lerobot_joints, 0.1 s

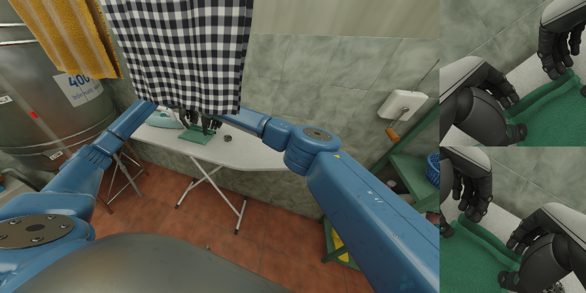R joints 83 -17 -89 54 -134 66 -101, 820 392 935, 4 18 -98, 100 6 6, 47, tips 21 32 177, 30 101 178, 6 101 178, -17 102 172, -39 104 155. L joints 45 54 -25 80 72 -68 -4, 840 519 934, 2 -18 -98, -97 22 -6, 43, tips 21 -34 176, 30 -99 178, 5 -99 178, -18 -100 173, -39 -102 156. Torso joints 338. Camera 139 37 1460, 70 28 -66, 37 -93 0
{"right_j1.pos": 83.2, "right_j2.pos": -17.0, "right_j3.pos": -88.7, "right_j4.pos": 53.8, "right_j5.pos": -133.6, "right_j6.pos": 66.2, "right_j7.pos": -101.3, "right_grip.pos": 35, "right_thumb_x.pos": 20.8, "right_thumb_y.pos": 32.3, "right_thumb_z.pos": 176.8, "right_index_x.pos": 30.0, "right_index_y.pos": 100.7, "right_index_z.pos": 178.3, "right_middle_x.pos": 5.5, "right_middle_y.pos": 100.8, "right_middle_z.pos": 178.1, "right_ring_x.pos": -17.4, "right_ring_y.pos": 101.6, "right_ring_z.pos": 172.5, "right_little_x.pos": -39.0, "right_little_y.pos": 104.1, "right_little_z.pos": 154.8, "left_j1.pos": 44.7, "left_j2.pos": 54.0, "left_j3.pos": -25.4, "left_j4.pos": 80.0, "left_j5.pos": 72.4, "left_j6.pos": -68.4, "left_j7.pos": -3.5, "left_grip.pos": 32, "left_thumb_x.pos": 20.7, "left_thumb_y.pos": -34.1, "left_thumb_z.pos": 176.5, "left_index_x.pos": 30.2, "left_index_y.pos": -98.6, "left_index_z.pos": 178.0, "left_middle_x.pos": 5.4, "left_middle_y.pos": -98.7, "left_middle_z.pos": 177.6, "left_ring_x.pos": -17.7, "left_ring_y.pos": -99.6, "left_ring_z.pos": 172.6, "left_little_x.pos": -39.1, "left_little_y.pos": -102.0, "left_little_z.pos": 155.5, "t1.pos": 338.2}

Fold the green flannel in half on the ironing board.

{"right_j1.pos": 83.7, "right_j2.pos": -16.3, "right_j3.pos": -88.1, "right_j4.pos": 56.7, "right_j5.pos": -135.9, "right_j6.pos": 67.8, "right_j7.pos": -99.7, "right_grip.pos": 35, "right_thumb_x.pos": 21.0, "right_thumb_y.pos": 31.8, "right_thumb_z.pos": 176.8, "right_index_x.pos": 30.0, "right_index_y.pos": 101.1, "right_index_z.pos": 178.3, "right_middle_x.pos": 5.5, "right_middle_y.pos": 101.2, "right_middle_z.pos": 178.1, "right_ring_x.pos": -17.4, "right_ring_y.pos": 101.9, "right_ring_z.pos": 172.5, "right_little_x.pos": -38.9, "right_little_y.pos": 104.6, "right_little_z.pos": 154.8, "left_j1.pos": 43.4, "left_j2.pos": 55.4, "left_j3.pos": -23.8, "left_j4.pos": 82.4, "left_j5.pos": 73.7, "left_j6.pos": -67.5, "left_j7.pos": -2.9, "left_grip.pos": 32, "left_thumb_x.pos": 20.9, "left_thumb_y.pos": -34.0, "left_thumb_z.pos": 176.5, "left_index_x.pos": 30.2, "left_index_y.pos": -98.1, "left_index_z.pos": 177.9, "left_middle_x.pos": 5.5, "left_middle_y.pos": -98.5, "left_middle_z.pos": 177.5, "left_ring_x.pos": -17.7, "left_ring_y.pos": -99.9, "left_ring_z.pos": 172.6, "left_little_x.pos": -39.1, "left_little_y.pos": -102.0, "left_little_z.pos": 155.5, "t1.pos": 337.5}
